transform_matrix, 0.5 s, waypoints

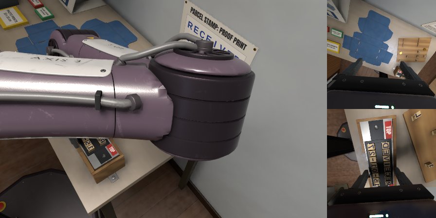R 287 -178 85, 0 0 -100, 98 -22 0, 76. L 571 153 396, 0 0 -100, 9 -100 0, 110. Base. Camera 145 -501 635, 51 34 -79, 64 -76 8
right matrix: 0.219 0.976 0.000 0.287 0.976 -0.219 0.002 -0.178 0.002 -0.001 -1.000 0.085; gripper: 0.076
left matrix: 0.996 0.089 -0.004 0.571 0.089 -0.996 0.003 0.153 -0.004 -0.003 -1.000 0.396; gripper: 0.110
base: 0.000 0.000 0.000

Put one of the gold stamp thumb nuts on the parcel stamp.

right matrix: 0.150 0.989 -0.002 0.297 0.989 -0.150 0.004 -0.181 0.004 -0.003 -1.000 0.109; gripper: 0.037
